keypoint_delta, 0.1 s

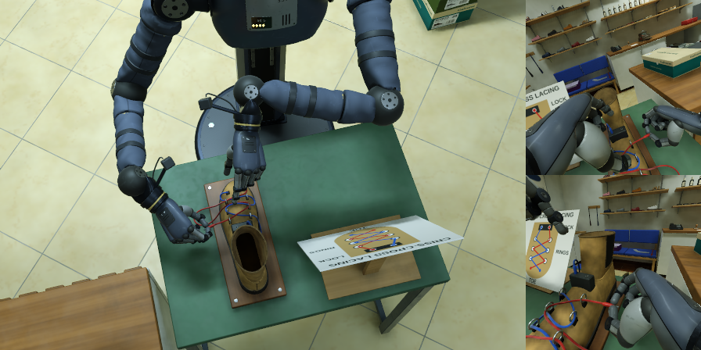R -139 1501 512, 71 71 0, 29 -29 -91, 0, tips 17 37 106, 19 53 108, 7 44 65, -10 42 58, -22 41 52. L -81 1378 579, -29 89 -36, -25 29 92, 49, tips 15 -3 124, 15 -91 126, 6 -44 75, -10 -40 66, -21 -39 59. Base. Camera 1589, -1 92 40, 100 1 0

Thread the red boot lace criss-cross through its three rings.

R492479500478519490479519491t501502499i501497498m500500500r500500500l500500500 L493498493499496490492505514t501487483i500507489m500500500r500500500l500500500 B500500500
